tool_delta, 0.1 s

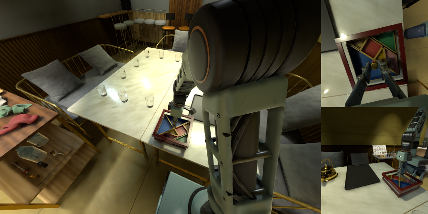R 93 578 382, 0 100 0, -29 0 -96, 25. Base. Camera 677, 0 74 67, 100 0 0

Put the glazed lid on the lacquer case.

R501500500500500500476
